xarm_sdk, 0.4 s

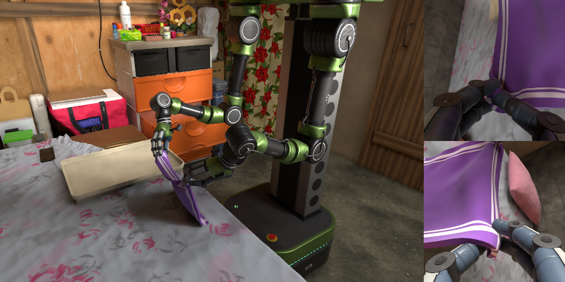R 553 -108 685, 53 74 -41, 49 12 86, 0, tips 0 -5 146, 12 6 147, -12 8 148. L 553 124 684, 70 -53 -47, -56 -1 -83, 0, tips 0 6 144, 12 -2 147, -12 -3 147. Base. Camera 911 847 1192, -48 -77 -41, -85 53 0
right.set_servo_cartesian([552.9, -107.7, 685.1, 115.2, -17.3, 136.6])
right.set_gripper_position(0)
right.move_thumb(0.0, -5.1, 146.1)
right.move_index(11.5, 6.0, 147.3)
right.move_middle(-11.5, 8.1, 147.6)
left.set_servo_cartesian([552.8, 123.9, 684.1, -119.8, -17.6, -117.3])
left.set_gripper_position(0)
left.move_thumb(0.0, 5.6, 144.0)
left.move_index(11.5, -1.8, 147.2)
left.move_middle(-11.5, -2.9, 146.7)
base.move(0.0, 0.0, 0.0)

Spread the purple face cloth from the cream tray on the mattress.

right.set_servo_cartesian([596.1, -107.8, 661.8, 119.3, -19.4, 134.9])
right.move_thumb(0.0, 24.4, 126.5)
right.move_index(11.5, -18.1, 134.3)
right.move_middle(-11.5, -17.5, 134.3)
left.set_servo_cartesian([596.5, 124.2, 660.8, -122.9, -19.0, -116.0])
left.move_thumb(0.0, -20.0, 127.9)
left.move_index(11.5, 20.2, 133.9)
left.move_middle(-11.5, 19.6, 133.8)
base.move(-0.1, 0.0, 0.0)
